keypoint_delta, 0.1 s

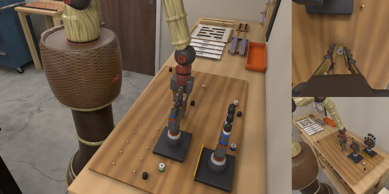R 149 650 791, 0 100 0, -94 0 34, 17. Base. Camera 693, 0 58 81, 100 0 0

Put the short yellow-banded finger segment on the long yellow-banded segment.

R500494500496500502505500499 B500500500
